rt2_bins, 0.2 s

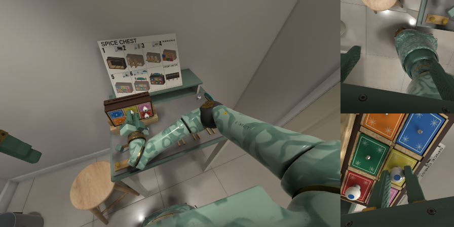R 540 57 946, 100 8 1, -6 64 77, 23. L 307 275 1125, 0 0 -100, 0 -100 0, 110. Base. Head -16 48. Camera 152 -21 1346, 64 -18 -74, -27 -96 0

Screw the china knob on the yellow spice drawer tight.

0 128 128 128 131 129 128 210 128 128 128 128 128 128 0 128 128 128 128 128
